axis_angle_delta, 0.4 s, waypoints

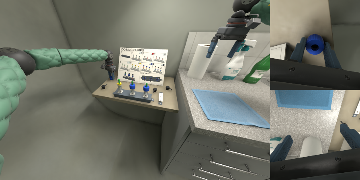R 599 -486 302, 0 0 -100, 0 100 0, 110. L 947 155 18, 0 0 -100, 72 69 0, 40. Camera 149 -10 428, 81 -6 -58, -8 -100 0

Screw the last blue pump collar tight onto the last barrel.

right position: 0.0 0.0 0.0; rotation: 0.79 0.20 0.58 0.1
left position: -0.2 -0.1 1.0; rotation: 0.08 0.09 0.99 0.7; gripper: 3.1
